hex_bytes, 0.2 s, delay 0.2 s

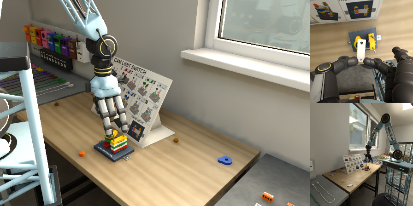R -170 489 886, 0 100 1, 54 1 -84, 13, tips 0 -20 158, 30 96 176, 0 15 160, -30 96 176. Camera 636, 1 43 90, 100 -3 0

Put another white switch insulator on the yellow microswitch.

80587A8687F77F5762FFF800800800800800800800800800800800800
